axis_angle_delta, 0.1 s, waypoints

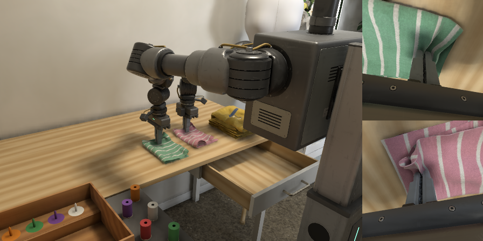R 617 -25 802, 0 0 -100, -100 3 0, 3. L 592 150 801, 0 0 -100, 100 -4 0, 2. Base. Camera -378 821 1392, 71 -58 -39, -62 -78 4

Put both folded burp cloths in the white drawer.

right position: 0.1 -0.1 -0.6; rotation: -0.15 -0.89 0.43 0.2; gripper: 0.8
left position: 0.1 -0.1 -0.5; rotation: 0.67 -0.72 0.19 0.3; gripper: 0.8
base: 0.0 0.0 0.0
